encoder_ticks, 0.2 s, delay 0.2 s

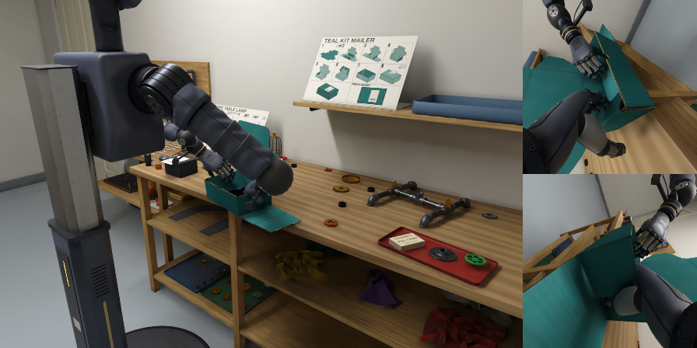R joints 32 44 -69 91 85 -18 -84, 506 -106 797, 56 15 -81, -5 99 15, 0, tips 20 47 120, 19 62 125, 5 55 123, -13 76 122, -27 77 109. L joints 52 46 -87 104 42 -32 -27, 505 110 848, 52 9 -85, -4 100 8, 79, tips 15 -1 124, 21 -96 125, 4 -93 125, -13 -94 121, -28 -95 107. Torso joints 775. Base. Camera -461 -1004 1381, 70 64 -33, 67 -74 -1
2417,2544,1260,3082,3013,1843,1090,0,20,47,120,19,62,125,5,55,123,-13,76,122,-27,77,109,2643,2571,1056,3233,2527,1687,1739,79,15,-1,124,21,-96,125,4,-93,125,-13,-94,121,-28,-95,107,775,0,0,2048

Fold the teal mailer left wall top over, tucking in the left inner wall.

2393,2532,1257,3055,3051,1867,1010,0,19,65,111,20,41,117,5,45,118,-13,76,122,-27,77,109,2724,2558,887,3119,2669,1957,1535,78,15,-1,124,21,-94,126,4,-93,125,-13,-93,121,-28,-95,107,773,0,0,2048
